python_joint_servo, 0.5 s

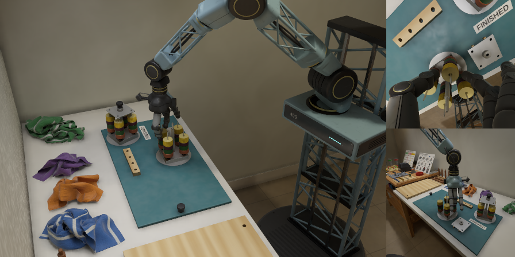R joints 13 43 -34 106 32 42 76, 563 -404 139, -2 -1 -100, -77 -63 2, 49, tips 0 -37 176, 30 110 168, 0 35 178, -30 110 169. Torso joints 571. Camera 1274 897 1104, -46 -70 -55, -83 55 0
arm.servo_j([0.228, 0.744, -0.588, 1.847, 0.565, 0.736, 1.328])
arm.gripper.move(0.049)
arm.move_thumb(0.000, -0.037, 0.176)
arm.move_index(0.030, 0.110, 0.168)
arm.move_middle(0.000, 0.035, 0.178)
arm.move_ring(-0.030, 0.110, 0.169)
torso.move(0.571)

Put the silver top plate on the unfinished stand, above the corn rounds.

arm.servo_j([0.188, 0.715, -0.704, 1.830, 0.587, 0.832, 1.583])
arm.gripper.move(0.050)
arm.move_index(0.030, 0.124, 0.157)
arm.move_middle(0.000, 0.036, 0.178)
arm.move_ring(-0.030, 0.125, 0.157)
